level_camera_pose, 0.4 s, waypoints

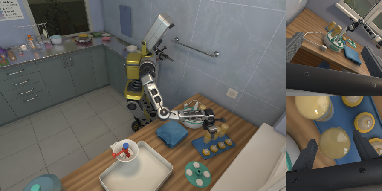R 509 885 701, 33 94 5, 16 0 -99, 67. L 282 683 1455, 57 7 -82, -74 -40 -54, 110. Base. Camera 988, 2 62 78, 100 -3 0
R627721425533594505516500401067 L570671614557507418426460446110 B500500500

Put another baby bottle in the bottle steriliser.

R627721425533594505516500401038
